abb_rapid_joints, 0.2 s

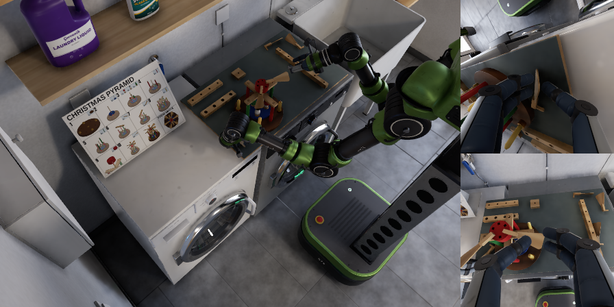R joints -42 21 122 6 -87 118, 542 124 1142, 71 0 -71, 0 -100 0, 17, tips 0 -17 145, 12 16 146, -12 16 146. L joints 30 17 93 4 -92 -139, 535 402 891, 3 -53 -85, 43 77 -47, 11, tips 0 15 146, 12 -14 147, -12 -14 147. Torso joints 639. Base. Camera -33 1015 2198, 37 -36 -86, -68 -73 1
T_ROB_R: MoveAbsJ [-42.2,21.5,122.4,6.3,-86.5,118.3], vmax, fine, tool0;
T_ROB_R: g_MoveTo 16.6;
T_ROB_R: Set_thumb [0.0,-17.3,145.4];
T_ROB_R: Set_index [11.5,16.2,146.1];
T_ROB_R: Set_middle [-11.5,16.5,146.3];
T_ROB_L: MoveAbsJ [30.4,17.3,92.6,4.2,-92.2,-139.4], vmax, fine, tool0;
T_ROB_L: g_MoveTo 11.5;
T_ROB_L: Set_thumb [0.0,14.8,145.8];
T_ROB_L: Set_index [11.5,-13.7,147.1];
T_ROB_L: Set_middle [-11.5,-13.8,147.1];
Set_torso [638.9];
Set_base [0.0,0.0,0.0];

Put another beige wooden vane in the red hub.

T_ROB_R: g_MoveTo 16.7;
T_ROB_R: Set_thumb [0.0,-17.5,145.5];
T_ROB_R: Set_index [11.5,16.3,146.1];
T_ROB_R: Set_middle [-11.5,16.6,146.3];
T_ROB_L: MoveAbsJ [30.2,16.9,92.6,4.1,-91.8,-139.2], vmax, fine, tool0;
T_ROB_L: g_MoveTo 0.9;
T_ROB_L: Set_thumb [0.0,8.8,145.8];
T_ROB_L: Set_index [11.5,-7.7,147.1];
T_ROB_L: Set_middle [-11.5,-7.8,147.1];
